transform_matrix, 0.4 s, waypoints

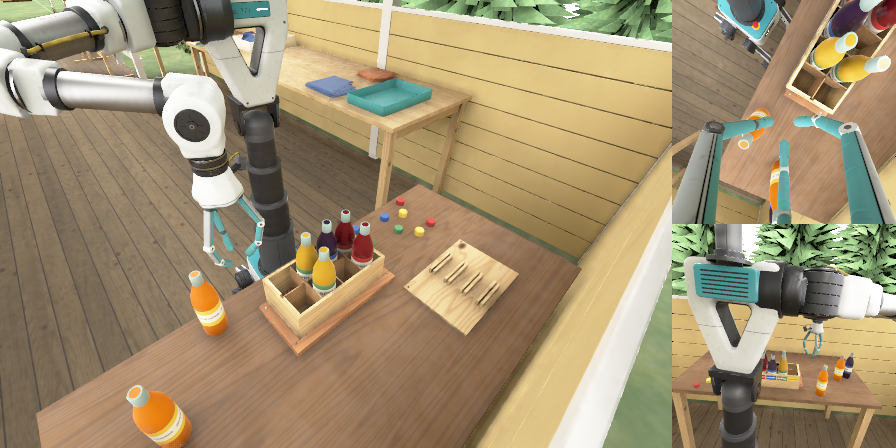R 452 -261 248, 1 1 -100, 99 13 1, 36, tips 0 -25 200, 21 12 200, -21 13 199. Base. Camera 937 -351 721, -62 44 -66, 57 82 2
matrix: -0.133 0.991 0.006 0.452 0.991 0.133 0.006 -0.261 0.005 0.007 -1.000 0.248; gripper: 0.036; thumb: 0.000 -0.025 0.200; index: 0.021 0.012 0.200; middle: -0.021 0.013 0.199
base: 0.000 0.000 0.000

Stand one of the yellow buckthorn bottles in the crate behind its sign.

matrix: -0.133 0.991 0.002 0.419 0.991 0.133 0.001 -0.345 0.001 0.002 -1.000 0.230; gripper: 0.037; middle: -0.021 0.012 0.199
